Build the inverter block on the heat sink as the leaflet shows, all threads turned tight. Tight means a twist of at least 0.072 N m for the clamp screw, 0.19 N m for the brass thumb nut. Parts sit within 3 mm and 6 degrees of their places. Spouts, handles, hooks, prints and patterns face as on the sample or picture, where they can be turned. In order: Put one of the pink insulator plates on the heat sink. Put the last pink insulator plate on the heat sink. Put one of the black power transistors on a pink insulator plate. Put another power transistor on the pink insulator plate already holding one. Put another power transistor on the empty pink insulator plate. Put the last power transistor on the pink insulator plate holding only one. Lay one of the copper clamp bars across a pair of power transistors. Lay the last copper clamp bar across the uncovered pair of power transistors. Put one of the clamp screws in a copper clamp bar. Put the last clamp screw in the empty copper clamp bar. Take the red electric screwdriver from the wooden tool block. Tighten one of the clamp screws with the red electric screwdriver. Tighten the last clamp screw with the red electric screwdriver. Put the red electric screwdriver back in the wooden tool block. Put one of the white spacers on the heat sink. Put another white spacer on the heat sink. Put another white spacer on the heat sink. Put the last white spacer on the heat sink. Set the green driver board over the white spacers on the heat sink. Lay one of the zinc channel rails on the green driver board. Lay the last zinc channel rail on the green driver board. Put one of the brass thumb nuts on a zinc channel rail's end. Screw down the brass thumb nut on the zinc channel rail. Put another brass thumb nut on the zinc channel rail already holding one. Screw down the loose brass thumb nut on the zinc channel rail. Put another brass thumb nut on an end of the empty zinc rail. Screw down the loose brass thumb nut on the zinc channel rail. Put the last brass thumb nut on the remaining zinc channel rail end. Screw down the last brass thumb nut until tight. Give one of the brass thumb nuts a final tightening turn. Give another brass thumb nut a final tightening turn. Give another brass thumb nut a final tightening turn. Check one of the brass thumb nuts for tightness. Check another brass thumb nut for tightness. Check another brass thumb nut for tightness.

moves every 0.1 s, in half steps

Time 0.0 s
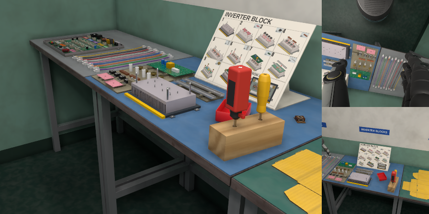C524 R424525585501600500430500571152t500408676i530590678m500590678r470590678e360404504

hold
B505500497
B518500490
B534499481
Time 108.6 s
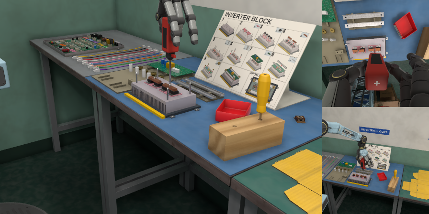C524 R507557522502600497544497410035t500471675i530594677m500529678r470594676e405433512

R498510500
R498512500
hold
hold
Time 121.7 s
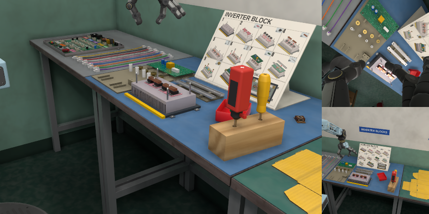C524 R488554583508600499596492472054t500460676i530624657m500537678r470624657e398432524

R464538585500484500500
R473562562500488500500
R486576534
R495580509
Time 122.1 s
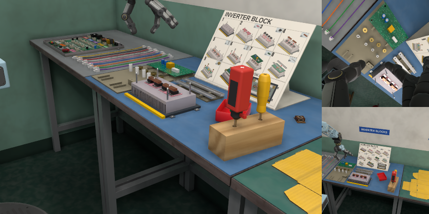C524 R483568594508600499597492479054t500460676i530624657m500537678r470624657e401436532

R500582500
R500582498
R500580498
R500580498
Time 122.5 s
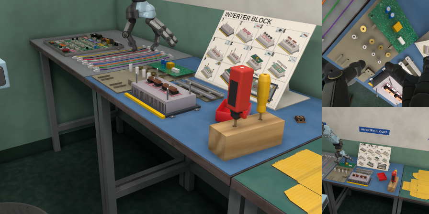C524 R483585594508600500597492479054t500460676i530624657m500537678r470624657e408442538

R500580500
R500572500e532530518
R500558500
R500536498
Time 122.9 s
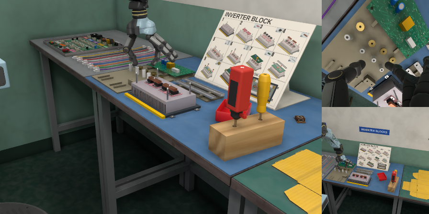C524 R483600594508600500597492479054t500460676i530624657m500537678r470624657e415448542

R500516500
R500502500
hold
hold
R498516498t500503500m500497500
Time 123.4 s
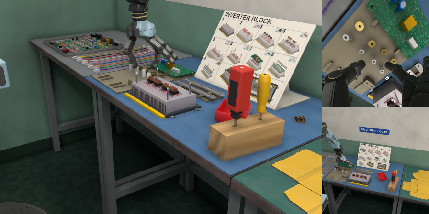C524 R483601594508600500597492479054t500460676i530624657m500537678r470624657e415449543

R496532498t500506500m500494500
R496536498t500509500m500491500
R498528500t500511500m500489500
R500518500t500508500m500494500
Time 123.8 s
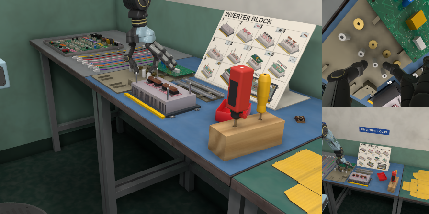C524 R482607594508600500597492479037t500468676i530624657m500529678r470624657e418452545

R500514500t500507498i500498502m500490497r500499502
R500508500t500500501i500501500m500500501r500501500
Rt500502501m500498501
Rt500505499i500499501m500494499r500499501
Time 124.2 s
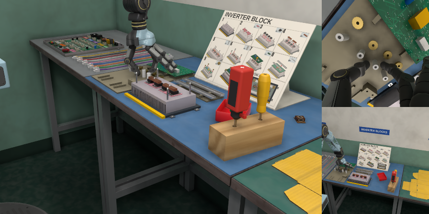C524 R482609594508600500597492479028t500472676i530625657m500524678r470625656e418453546

Rt500517494i500494505m500476490r500495504
Rt500502500i500500499m500499500r500499500
Ri500502498r500502498
Rt500498501i500500501m500503502r500504497
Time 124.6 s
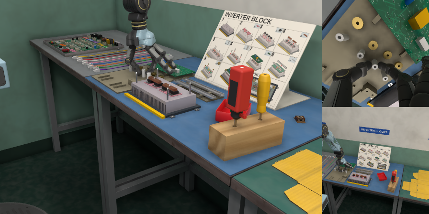C524 R482609594508600500597492479016t500478675i530623658m500518676r470619662e418453546

Ri500496503r500501499
Rt500501500i500493506r500498501
Rt500501501i500503497m500500501r500504497
Rt500503501m500498502
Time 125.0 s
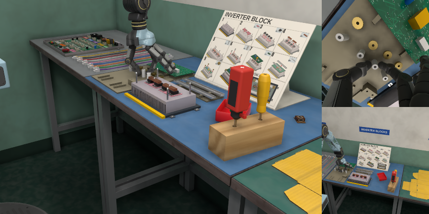C524 R482609594508600500597492479016t500478675i530619661m500518677r470620661e418453546

Rt500503500m500498501
Rt500505500m500496500
Rt500505500m500495500
Rt500501500m500498499
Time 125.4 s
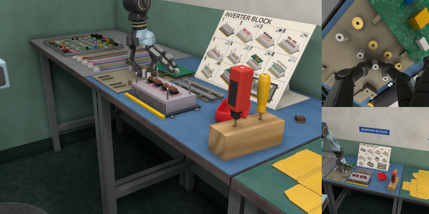C524 R482609594508600500597492479012t500481676i530624657m500516678r470624657e418453546

Rt500501499i500497503m500495498r500496504
Ri500495504r500493506
R500490500t500504499i500494505m500494498r500493506
R500476496i500493505
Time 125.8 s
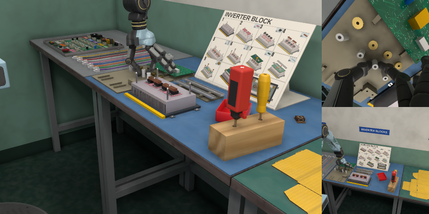C524 R482609594508600500597492479011t500480676i530620660m500515678r470619662e418453546

R498464486i500495504r500496503
R497454474500504500500i500495504
R497434458498508500500i500496503r500497502
R495420442498510502500i500495504r500497502
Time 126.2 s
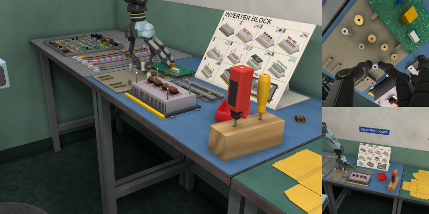C524 R482598589508600499597492476011t500481676i530614665m500515678r470615665e413446540

R493422426500512502500
R491436410500514502500r500497502
R490462398498516500500
R489486391498518500500
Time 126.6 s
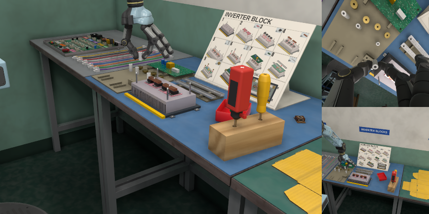C524 R480585570508600499594492466011t500481676i530611668m500515678r470612667e404436528

R489500391498518502500
R490502396498516502500
R493508422498512502500
R494514452498508500500
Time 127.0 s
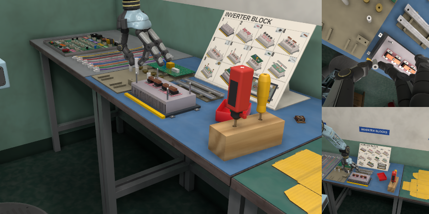C524 R478586549507600498589493456011t500481676i530610668m500515678r470611667e401432520

R497512478
R499504494
hold
hold
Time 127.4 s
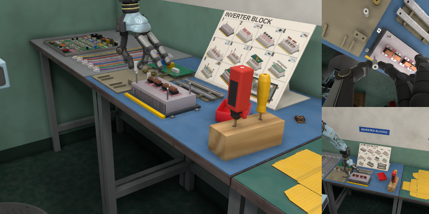C524 R478587546507600497589493454011t500481676i530610668m500515678r470611667e401433519

R502502500502500504500e509502489
R502504498e514504486
R503510496
R500512500500500502500
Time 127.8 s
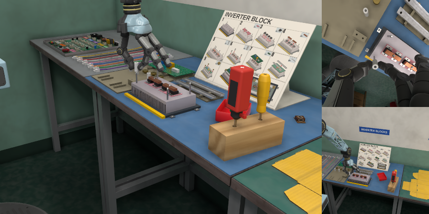C524 R478588546505600498589494454011t500481676i530610668m500515678r470611667e403433518

R498510500
hold
hold
hold
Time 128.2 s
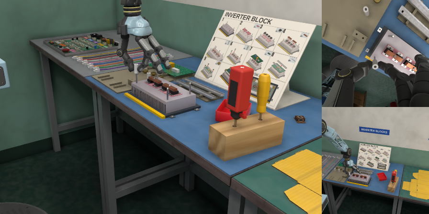C524 R478589546504600498589495454011t500481676i530610668m500515678r470611667e405434518

R500514500
R500528500
R500534500
R500530500
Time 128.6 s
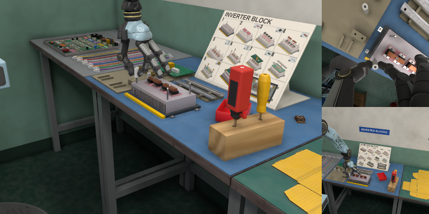C524 R478594546504600498589495454011t500481676i530610668m500515678r470611667e408436519

R500524502
R500518502
hold
R500502500
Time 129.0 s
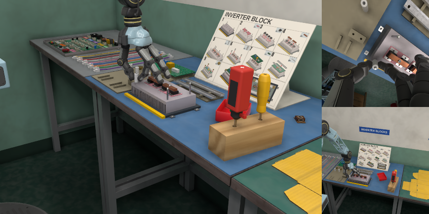C524 R478598546504600498589495454011t500481676i530610668m500515678r470611667e410437521

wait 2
Rt500503499m500496499
Rt500501500m500499500
Rt500499500m500501500
hold
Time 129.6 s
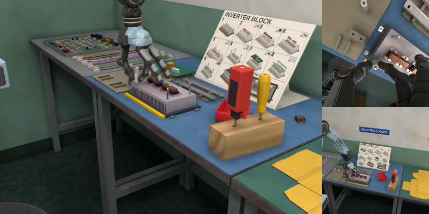C524 R478598546504600498589495454012t500481676i530610668m500516679r470611667e410437521

Rt500499500
Rt500498500m500501500
Rt500497500m500503500
Rt500495500i500505497m500505500r500504497
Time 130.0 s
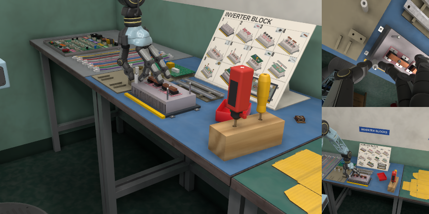C524 R478598546504600498589495454016t500478676i530610668m500518678r470611667e410437521

Rt500497500i500509493r500509494
Ri500510492r500510492
Ri500508493r500508493
Ri500506495r500505495
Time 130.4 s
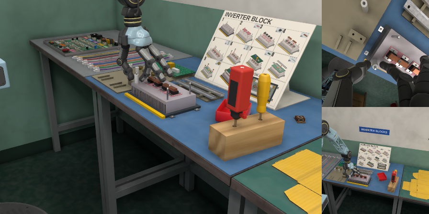C524 R478598546504600498589495454023t500476676i530621660m500522678r470621660e410437521

R500496500r500504497
R500474500
R501452508i500501499
R511456541500492498500
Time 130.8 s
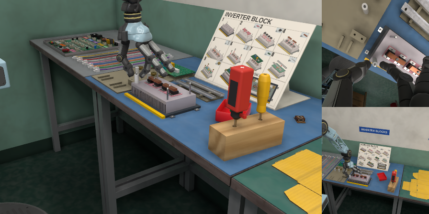C524 R478593547504600498589495454023t500476676i530624657m500522678r470625657e407435520

R521478578500484498500
R526496600500478498500
R526500604500478496500
R526500604500478496500
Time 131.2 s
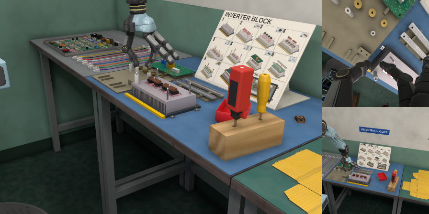C524 R483590566507600498594493467023t500476676i530625657m500522678r470625657e408438527

R526504602500480498500
R521522578500484498500
R514542547500490498500
R507550521
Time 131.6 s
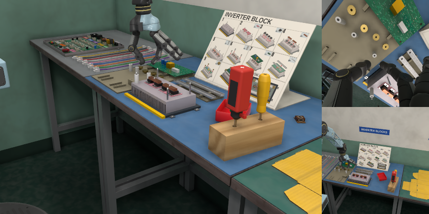C524 R487595583508600498597492479023t500476676i530625657m500522678r470625657e414445536

R500546504
R500526498
hold
hold
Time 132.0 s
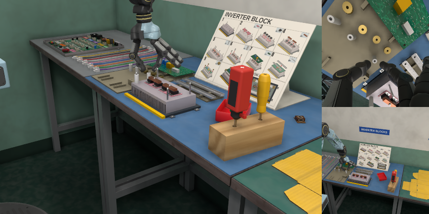C524 R488601583508600498597492479023t500476676i530625657m500522678r470625657e417448539

hold
R500518500
R500534500
R500536502
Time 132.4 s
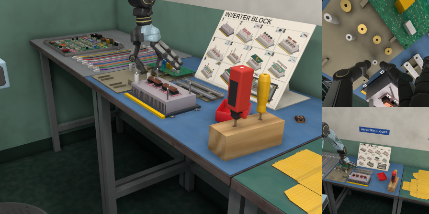C524 R488604583508600499597492479023t500476676i530625657m500522678r470625657e418450540

R498526500
R498518500
R500514500
hold
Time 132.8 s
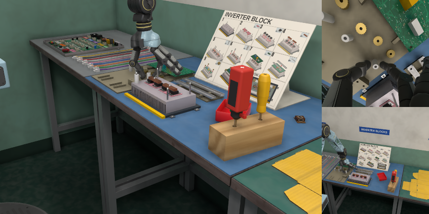C524 R488609583508600499597492479023t500476676i530625657m500522678r470625657e420452541

hold
hold
Rt500505500m500495500
Rt500506500m500494500
Rt500506499m500494499
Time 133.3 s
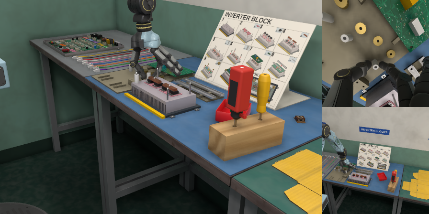C524 R488609583508600499597492479016t500479676i530625657m500518679r470625657e420452541

Rt500506499m500494499
Rt500502499m500498499
Rt500503499i500496503m500495498r500498502
R500496500i500493506r500495504
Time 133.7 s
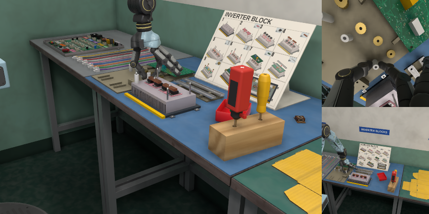C524 R488609583508600499597492479012t500481676i530624658m500517678r470624657e420452541

R500486498t500503499i500493506m500494498r500494505
R501472492i500494505e492486481
R504464483500502500500i500493505r500494504e489480475
R508452469500506500500e482472468
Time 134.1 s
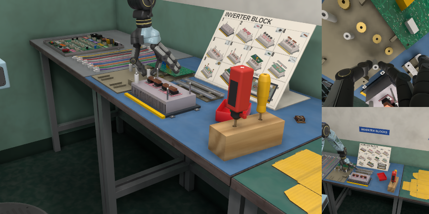C524 R488605582508600499597492479011t500481676i530616664m500516678r470619662e419450538

R510436452500510500500i500496503r500494504
R513426436500512500500
R515428424500514502500
R520444413500518502500
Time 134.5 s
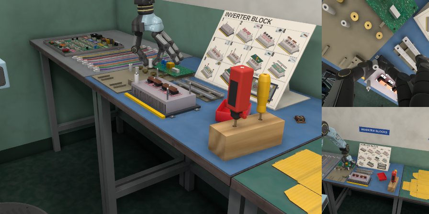C524 R491590569508600498595492470011t500481676i530612667m500516678r470612667e412441528

R521464403500520502500
R522482399500520502500
R524494394498520500500i500499500m500495499r500499501
R523500392498520500500
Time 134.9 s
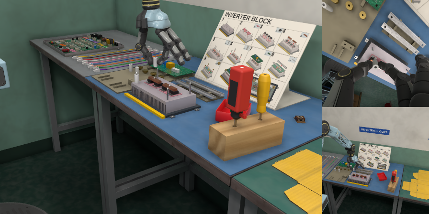C524 R496585547507600497590492456011t500481676i530611668m500516678r470612667e411438519

R521500393500520500500
R523500392500522500500
R523500392500522502500
R522500397498520502500
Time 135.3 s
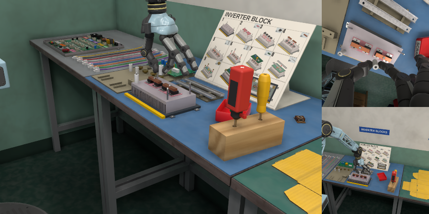C524 R501585524506600497582493443011t500481676i530610668m500516678r470611668e413437511

R520500401498518500500e514502462
R517504419498516500500e514504468
R511512444500510500500e516508482
R507516473500506500500e511508495
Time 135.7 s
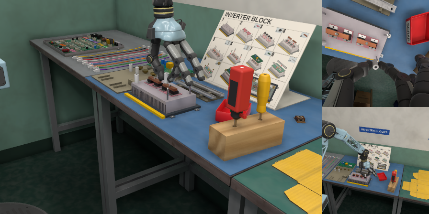C524 R504586507505600496575494434011t500481676i530610667m500516678r470611668e416439505

R501508490
hold
hold
hold
